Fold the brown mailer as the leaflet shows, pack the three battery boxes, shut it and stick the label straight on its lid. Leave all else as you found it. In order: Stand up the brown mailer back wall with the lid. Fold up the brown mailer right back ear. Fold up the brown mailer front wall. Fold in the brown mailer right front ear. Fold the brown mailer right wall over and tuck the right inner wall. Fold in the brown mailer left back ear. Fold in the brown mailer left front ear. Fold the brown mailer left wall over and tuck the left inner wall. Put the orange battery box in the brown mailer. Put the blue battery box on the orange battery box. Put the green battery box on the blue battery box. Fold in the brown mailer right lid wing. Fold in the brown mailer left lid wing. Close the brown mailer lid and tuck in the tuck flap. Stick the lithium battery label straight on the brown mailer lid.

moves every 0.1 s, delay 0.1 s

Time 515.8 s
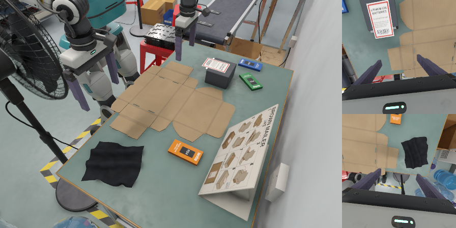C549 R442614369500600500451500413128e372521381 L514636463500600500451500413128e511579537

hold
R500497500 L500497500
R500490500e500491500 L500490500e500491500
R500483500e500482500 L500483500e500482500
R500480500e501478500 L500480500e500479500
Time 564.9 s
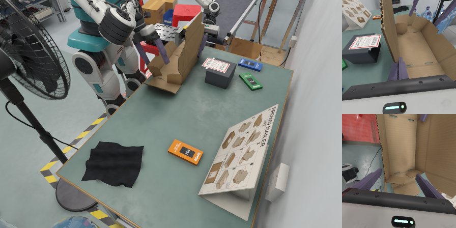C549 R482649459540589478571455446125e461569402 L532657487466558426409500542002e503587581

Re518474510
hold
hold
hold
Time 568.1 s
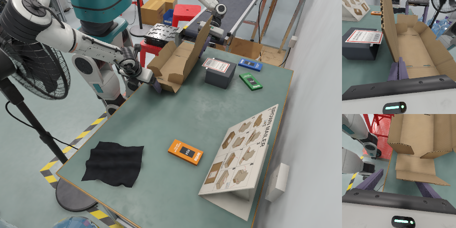C549 R471663435520588543591500458112e412555370 L534658486456558431411481541002e506586569

R510489520491499493500 L499506500499500499500
R512488525489499490500 L498506500498499496500
R513489526488499489505 L497506500497499493500
R512492524486500490500 L497506500496499492500
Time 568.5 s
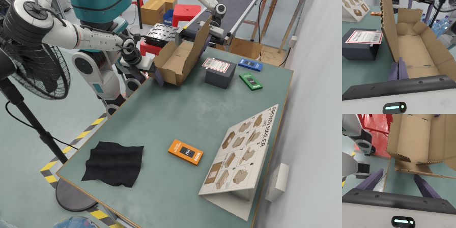C549 R475658442531591528589483457112e415560372 L533657486458558430410485541003e505586573

R510493519487501491500 L497506501496499492500
R507495512 L497506501497499492500
R503498505498499498500 L497506500498499492500
hold
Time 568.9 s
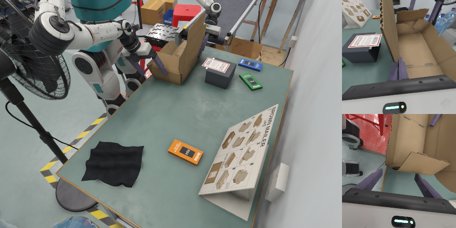C549 R478655449541590515586468459117e421567375 L532657487465558427409498542003e503587580

hold
hold
hold
hold
R501500502498505501500
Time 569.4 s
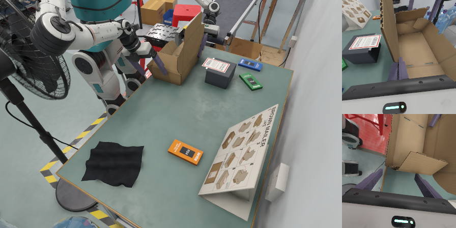C549 R478655449541590515586468460117e421567375 L532657487466558426409500542003e502587581

R502500504496511501500
R502500506496513501500
R502500506496514501478
R502499506496514501500
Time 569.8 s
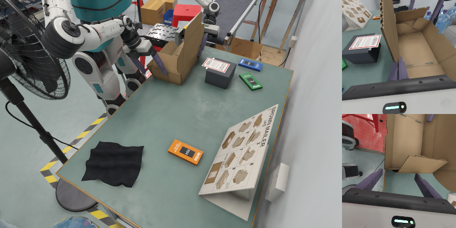C549 R478655451541591504579466449117e429574380 L532657487466558426409500542003e502587581

R502499505496512502460
R504497500497508503460
R507495496500504504470
R509493493502502505500 L499506499500499499500
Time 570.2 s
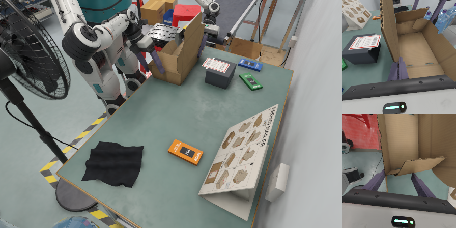C549 R480654451538592493571466439073e435577385 L532657487466558426409500542003e502588581

R510493494502501505500
R507495496
R504497499500500500500
R504495502496499498500
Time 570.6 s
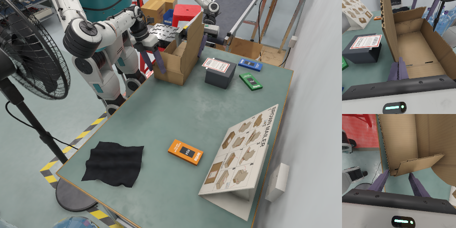C549 R482652449532595494572472437073e436574384 L532657487467557425408500540003e502588581

R505491505492497498503e521501512
R507491509491495499500
R509493513493494500500
R512495517495493501500
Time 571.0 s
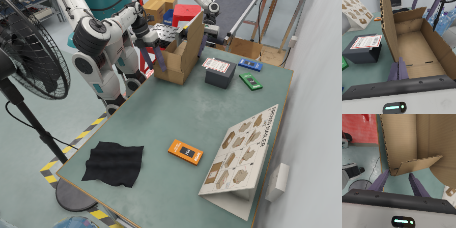C549 R483650450532593484574465443072e445575390 L533657488467556424408500540003e502588581

R515497519497492501500
R517500523500490502500
R518501526503488502500
R517500524
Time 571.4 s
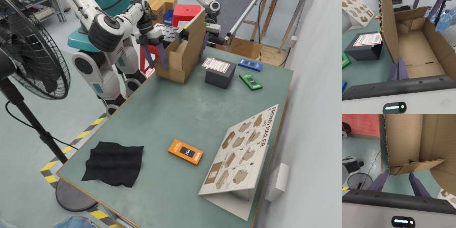C549 R484650454525594478580467449075e451576396 L536657490469559425408501539003e502587582

R517498520505491497500
R516497518
hold
R515497517506492495500
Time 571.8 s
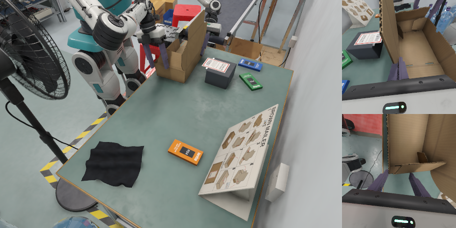C549 R484651454523595478581469451075e452576397 L536657491469559426408502539003e502587582

R511498510508493494500
R507499502510495493500
R502500495510497493500
R499500492509500493497
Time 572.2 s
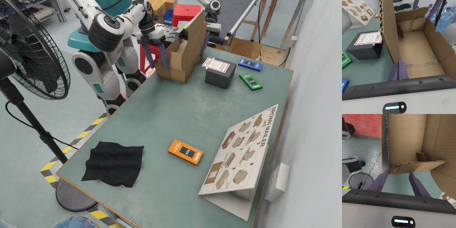C549 R484651452528595485579469447076e445575390 L535657489469559426408502540003e502587582

R497501491509503493500
R496502491509504494500
R497503493
R499502497
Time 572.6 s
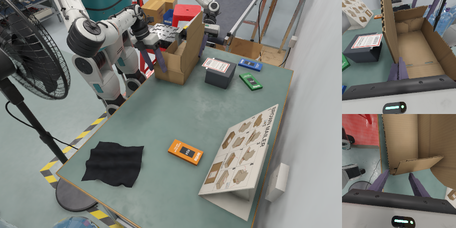C549 R482652449534594494574469440073e435574383 L533657487469559426408502540002e502587582

R500501499500500500500
hold
hold
hold
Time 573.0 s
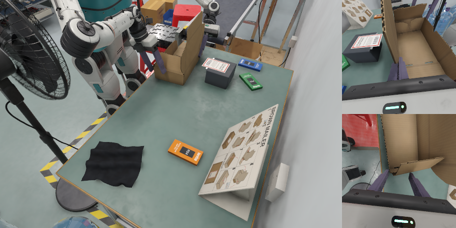C549 R482652448534594494574469440073e434574383 L533657487468559426408502540002e502587582

hold
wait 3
R504494498495499495503
R507488497490498490504e512504508
R509488502490498493500
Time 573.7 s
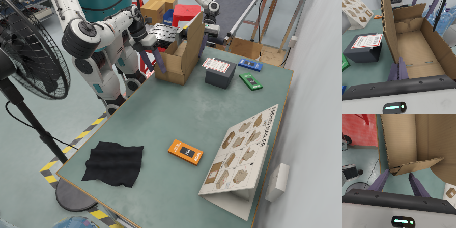C549 R483650448541591488572460443073e436575384 L533657487468559425408501540002e502588582

R510493506492499499500
R510497510494499503500
R509499512496499505500
R509501513498497506500
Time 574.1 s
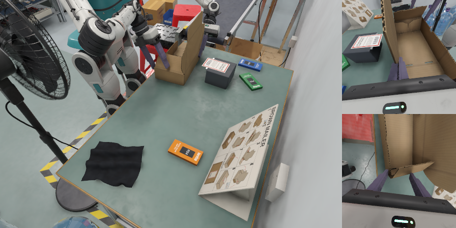C549 R487648451539590480574457449077e446577392 L533657487469559426408501540002e502587582

R510503514499495508500
R510506515501492508497
R510508515503492507500
R507506510503495504500
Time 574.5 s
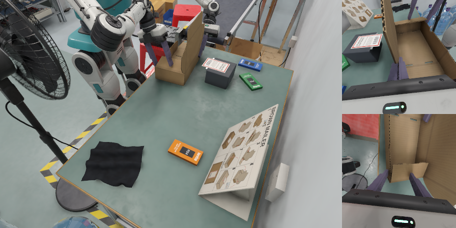C549 R490650457530594484583466457077e451576396 L533657487469560426408501540002e502587582

R504503504502498501500
hold
hold
hold
hold
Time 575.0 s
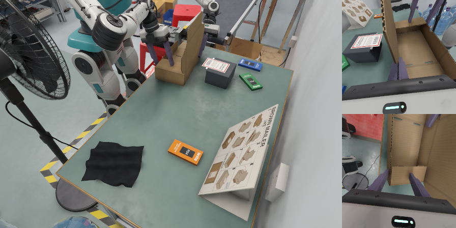C549 R490650458529595485585468458074e452576396 L533658487469560426408501540002e502587582

R503506502501498505487
R503512504503496511520
R502516505506496511500
R501518504507497509500
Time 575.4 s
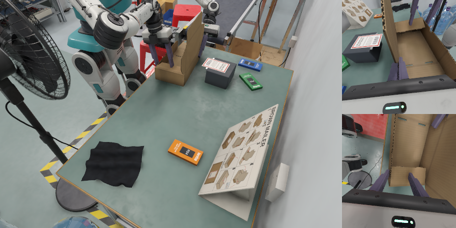C549 R490653460518598490590480461072e453575397 L533657487469560426408502540003e502587582

R492515502504493506500
R483508501501488503500
R483506498499486501500
R491504494497485500500
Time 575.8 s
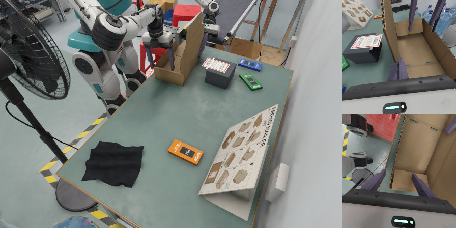C549 R486657460514599495596486475095e451576395 L533657487468559426409501541002e502587581

R495503493497484500500e500491495
R497503493497484500500
R497503492496484500500
R498502492496485500500
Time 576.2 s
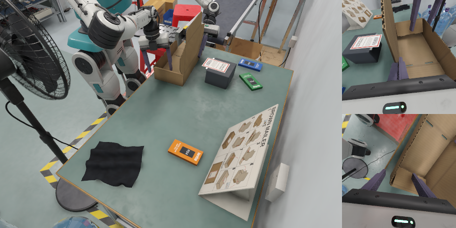C549 R485658457517598493599483500095e450572393 L533657487468559426409501541002e502587581

R499502492496485500500
R500502492496485500500
R500502491496484500500
R500502492496484500494
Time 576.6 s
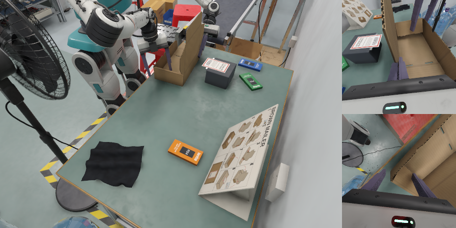C549 R484658454519598492595483525095e450570391 L533657487468559426409501541002e502587581

R501502492496485500500
R501501493496485500486
R503501493495485499500
R503502494494486499492
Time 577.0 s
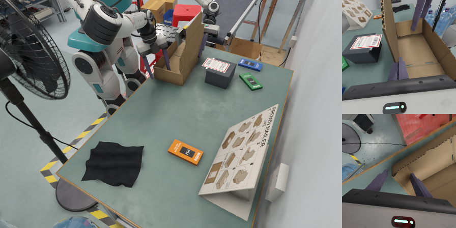C549 R485659451523597491586484548081e450567390 L533657487468559426409501541002e502587581

R505502495494486498500
R505502496494485498492
R505501497494485498500
R505501497493486498492
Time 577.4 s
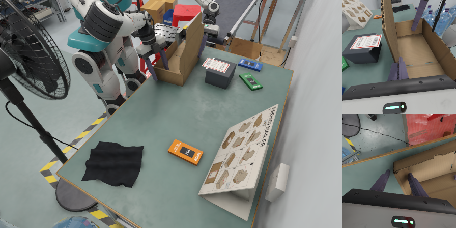C549 R487659449529595488573486567065e452565390 L533657487468559426409501541002e502587581

R505501498493486498500e509494506
R504501498493486498492
R504501499493485498500
R504501499492486499500
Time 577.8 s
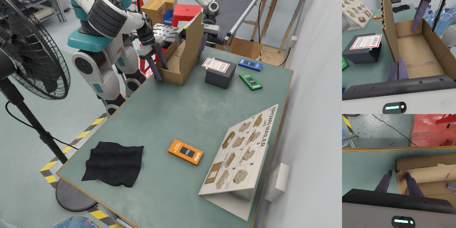C549 R489659449536592485555492583050e455563392 L533657487468559426409501541002e502587581

R504501501492486499500
R503501501492487499484
R501502501495492500500
hold
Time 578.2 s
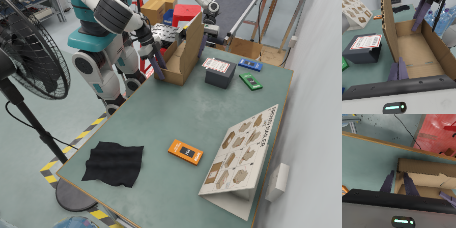C549 R490659449540590483540500592034e458562396 L533657487468559426409501541002e502587581

R500502500500500500500
R500501500500500500488
R500501499
R499501498500500501490
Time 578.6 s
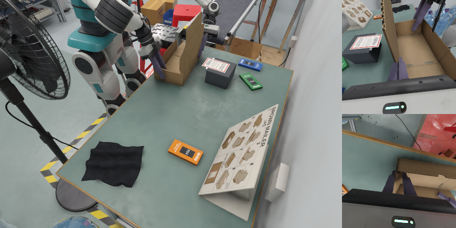C549 R490659450540590483539499592025e458562395 L533657487468559426409501541002e502587581

R499501497500500501490
R499500497499500501490
R499500498498500501490
R500500498498500501491
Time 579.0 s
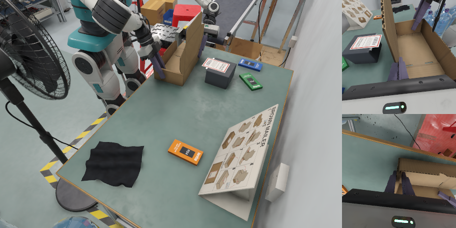C549 R490659449540590484540498592017e457562394 L533657487468559426409501541002e502587581

R500499499498500501492
R500498500498500501492
R501499501499499500494
R502499501499499500495
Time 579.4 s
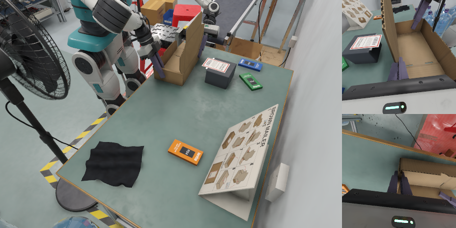C549 R489659448540590483540500592009e457561394 L533657487467558426409501541002e502587581

R502499501499499500495
hold
L497505501501501500520
R502500502501500499500 L497503501
